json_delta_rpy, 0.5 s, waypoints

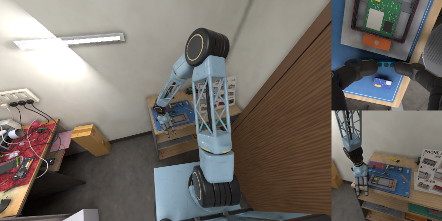R 574 123 15, 4 -14 -99, -93 -36 1, 26, tips 0 -27 158, 30 117 164, 0 23 160, -30 116 165. Camera 18 193 851, 65 -9 -75, -13 -99 0

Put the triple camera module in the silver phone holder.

{"arm": {"position": {"x": 0.1, "y": 0.2, "z": 5.9}, "grip": 0.07, "thumb": {"thumb_x": 0.0, "thumb_y": 1.9, "thumb_z": -0.9}, "index": {"index_x": 0.0, "index_y": -8.4, "index_z": 5.0}, "middle": {"middle_x": 0.0, "middle_y": -3.3, "middle_z": -1.3}, "ring": {"ring_x": 0.0, "ring_y": -5.8, "ring_z": 3.5}}}
